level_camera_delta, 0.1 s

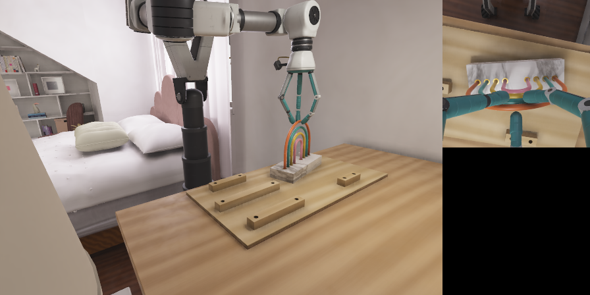R 238 135 741, 0 100 0, 97 0 23, 21, tips 0 -17 199, 14 8 200, -15 8 199. Camera 1135, -1 28 96, 100 4 0

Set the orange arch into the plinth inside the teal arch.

R499479501500500500508t500494500i506503500m496503500
